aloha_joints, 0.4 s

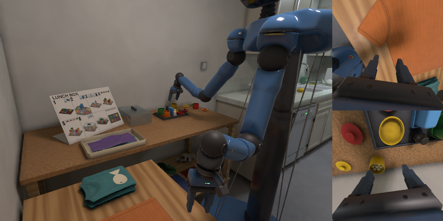R joints 52 31 86 0 -97 1, 444 -683 111, 21 -27 -94, 80 61 0, 75. L joints 46 15 102 5 -111 -128, 404 529 49, 12 1 -99, 99 10 12, 47. Torso joints 690. Base. Camera 516 1019 516, -1 -96 -29, -100 0 2
[0.809, 0.258, 1.774, 0.087, -1.935, -2.242, 0.50, 0.910, 0.535, 1.503, 0.000, -1.694, 0.011, 0.80, 0.690, 0.000, 0.000, 0.000]

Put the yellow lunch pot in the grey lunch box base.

[0.809, 0.258, 1.773, 0.086, -1.935, -2.243, 0.50, 0.976, 0.576, 1.351, 0.000, -1.577, 0.000, 0.80, 0.690, 0.000, 0.000, 0.000]
